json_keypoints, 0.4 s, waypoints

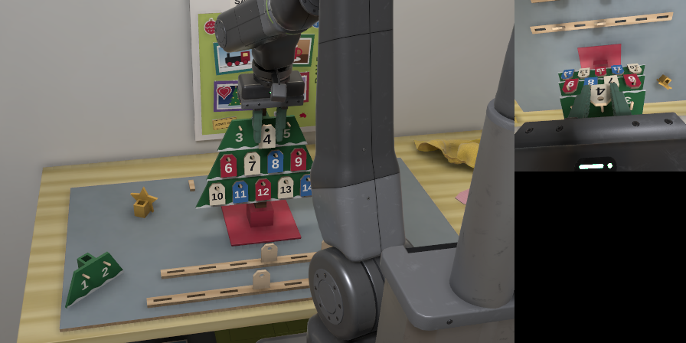R 502 37 251, 12 0 -99, 0 100 0, 30. Base. Camera -545 274 838, 83 -17 -53, -19 -98 1
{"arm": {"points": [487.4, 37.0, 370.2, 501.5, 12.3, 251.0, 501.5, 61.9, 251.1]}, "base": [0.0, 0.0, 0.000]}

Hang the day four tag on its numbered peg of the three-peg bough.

{"arm": {"points": [491.4, 37.5, 370.3, 505.9, 27.6, 251.2, 505.9, 47.6, 251.2]}, "base": [-0.3, -0.1, 0.000]}
